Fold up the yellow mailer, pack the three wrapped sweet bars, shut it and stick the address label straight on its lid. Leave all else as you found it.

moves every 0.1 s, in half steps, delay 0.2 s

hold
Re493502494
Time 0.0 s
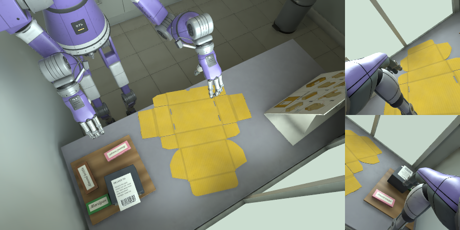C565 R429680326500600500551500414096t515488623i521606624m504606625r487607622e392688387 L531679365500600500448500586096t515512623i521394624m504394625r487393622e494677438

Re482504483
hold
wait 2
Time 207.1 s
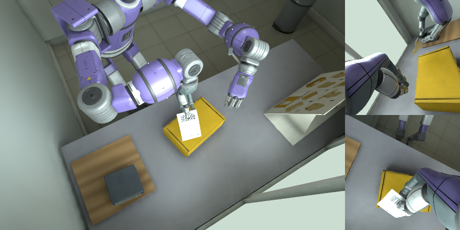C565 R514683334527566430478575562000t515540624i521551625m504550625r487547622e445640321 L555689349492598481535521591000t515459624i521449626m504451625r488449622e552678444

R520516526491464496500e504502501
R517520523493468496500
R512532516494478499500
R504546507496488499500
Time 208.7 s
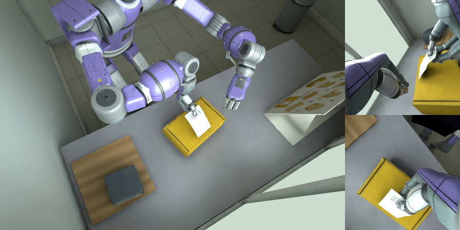C565 R521698342552559438453580536000t515540624i521552625m503550625r487547622e451646323 L554693348490596475534527590000t515459624i521449626m504451625r488449622e550682445

R495528505513500512500 L492522492491500504500
R500530502513500514500 L492522492491500504500
R500528500513500512500 L491522494491500504500
R500518500509500506500 L495514497
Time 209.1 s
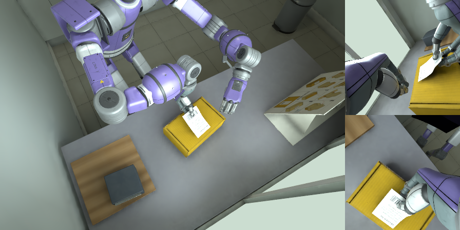C565 R519704344547568444446573542000t515540624i521552625m503550625r487547622e452649324 L552697346488594469533533588000t515459624i521449626m504451625r488449622e548686447

R500508500503500503500
hold
hold
L471510476491500504500
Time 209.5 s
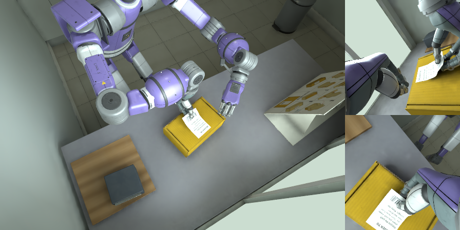C565 R519708344543574448441566546000t515540624i521552625m503550625r487547622e453651324 L551700345487593465532537587000t515459624i521449626m504451625r488449622e546689448

L440522453482500506500
L424532443480500507500
L433528448480500507500
L446530459486500505500
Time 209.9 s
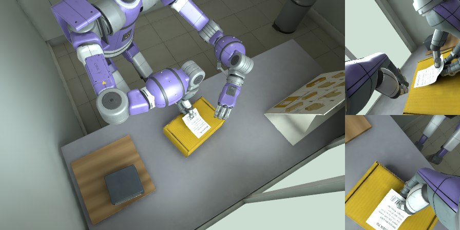C565 R519708344543574448441566546000t515540624i521552625m503550625r487547622e453651324 L545702341484590460532543585000t515459624i521449626m504451625r488449622e543693446

L467528475493500502500
L481526485496500501500
L490524491
L495520497
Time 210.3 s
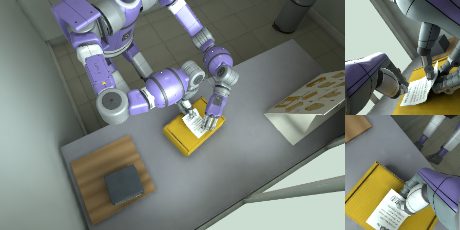C565 R519708344543574448441566546000t515540624i521552625m503550625r487547622e453651324 L533708332481585451530552580000t515459624i521449626m504451625r488449622e536699442

L498518500t501494498i499505498
L500520500t502489496i499509496m500503498
Rt499508497i499496498m501497498 L500522500t502486495i499511495m500504498
Rt500503499i500499499m500499499 L500520498
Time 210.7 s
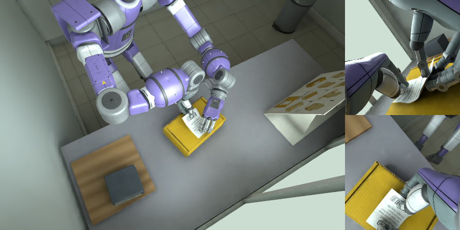C565 R519708344543574448441567546000t515540624i521552625m503550625r487547622e453651324 L532711331481584450530554579000t515457623i521448626m504450625r488449622e534701442

Rt500499500i500501500m500501500r500501500 Lt502492496i498513495m500505498r500504500
Rt500499500m500501500r500502500 Lt501498499i498511497m500503499
Rt500498500i500502500m500502500r500503500 Lt501500500i498509497
Rt500498500i500503500m500502500r500503500
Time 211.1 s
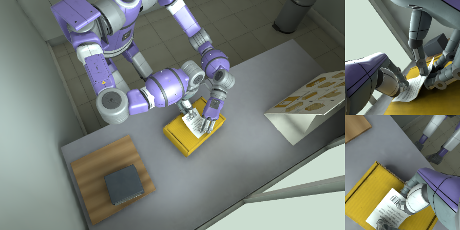C565 R519708344543574448441567546000t515539624i521553624m503551625r487547622e453651324 L532711331481584449530554579000t515453622i522448626m504450625r487450622e534701442

Rt500494500i500507500m500507500r500507500
Rt500492500i500511500m500511500r500510500
Rt500494501i500511501r501508499
Ri500510501r500509500
